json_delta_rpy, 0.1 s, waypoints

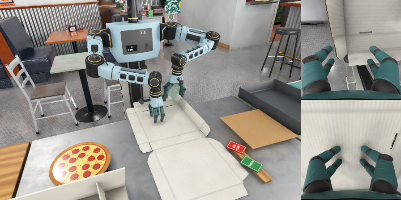R 475 -20 18, 0 0 -100, -100 3 0, 46, tips 19 -32 131, 19 31 131, -19 31 131, -19 -31 131. L 331 148 47, 1 -13 -99, -7 -99 13, 86, tips 19 51 131, 19 -51 131, -19 -51 131, -19 51 131. Base. Camera 1296 -306 622, -83 26 -50, 32 95 -5

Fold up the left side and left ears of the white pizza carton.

{"right": {"position": {"x": -0.1, "y": -0.1, "z": -10.6}, "rotation": {"roll": -0.3, "pitch": 0.1, "yaw": 0.0}, "grip": 0.45, "thumb": {"thumb_x": -0.3, "thumb_y": -0.6, "thumb_z": 0.3}, "index": {"index_x": 0.0, "index_y": 3.0, "index_z": 0.9}, "middle": {"middle_x": 0.0, "middle_y": 2.0, "middle_z": 0.9}, "ring": {"ring_x": 0.0, "ring_y": -1.5, "ring_z": 0.6}}, "left": {"position": {"x": -9.6, "y": -12.6, "z": -15.0}, "rotation": {"roll": 4.4, "pitch": 0.4, "yaw": 1.3}, "grip": 0.83, "thumb": {"thumb_x": 0.0, "thumb_y": 3.1, "thumb_z": 0.0}, "index": {"index_x": 0.0, "index_y": -3.6, "index_z": -0.4}, "middle": {"middle_x": 0.0, "middle_y": -3.7, "middle_z": 0.0}, "ring": {"ring_x": 0.0, "ring_y": 2.9, "ring_z": 0.0}}, "base": {"forward": -0.1, "left": 0.2, "turn_left": 0.0}}
